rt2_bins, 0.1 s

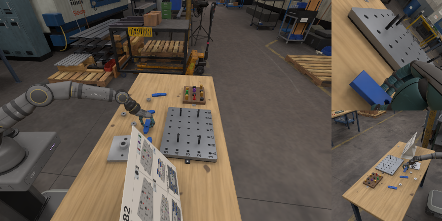R 659 224 25, -1 0 -100, 100 -7 -1, 23, tips 13 20 104, 17 55 105, 4 56 105. Base. Camera 770 -432 633, -1 79 -61, 100 0 -1

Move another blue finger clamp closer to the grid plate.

0 128 128 127 128 128 128 227 128 128 128 128 128 128 128 128 128 128 128 128
